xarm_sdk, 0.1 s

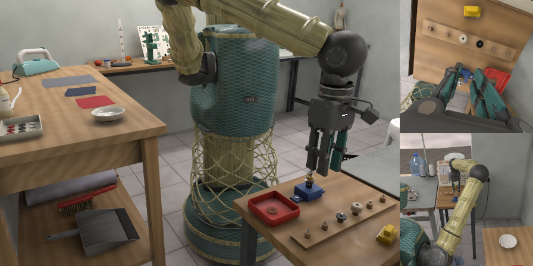R 825 -30 110, 0 0 -100, 34 -94 0, 28. Base. Camera 1362 -382 420, -92 13 -38, 15 99 -1
arm.set_servo_cartesian([825.3, -29.6, 109.8, -179.9, 0.1, 20.1])
arm.set_gripper_position(215)
base.move(0.0, 0.0, 0.0)

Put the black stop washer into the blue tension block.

arm.set_servo_cartesian([869.1, -24.0, 95.3, -180.0, 0.0, 20.0])
arm.set_gripper_position(253)
base.move(-0.1, 0.0, 0.0)
